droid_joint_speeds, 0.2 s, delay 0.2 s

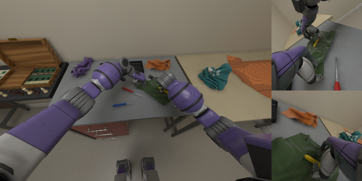R joints 43 30 -35 103 1 -95 75, 501 -234 826, 0 0 -100, 73 -69 -1, 15, tips 17 26 107, 18 68 108, 6 43 74, -10 40 66. L joints 73 4 -52 52 71 -67 -60, 541 -67 825, 0 0 -100, -3 100 0, 16, tips 15 -25 124, 16 -69 125, 6 -43 74, -10 -40 66. Torso joints 465. Base. Head -5 55. Camera 142 -6 1342, 57 -5 -82, -9 -100 0

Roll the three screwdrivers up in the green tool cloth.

[-0.03, -0.02, -0.02, -0.08, -0.04, 0.09, 0.03, 0.84, 0.000, 0.000, 0.000, 0.000, 0.000, 0.000, 0.000, 0.000, 0.000, 0.000, 0.000, 0.000, -0.01, -0.02, 0.00, -0.06, 0.00, 0.03, -0.05, 0.83, 0.000, 0.000, 0.000, 0.000, 0.000, 0.000, 0.000, 0.000, 0.000, 0.000, 0.000, 0.000, 0.000, 0.000, 0.000, 0.00, 0.00, 0.00]
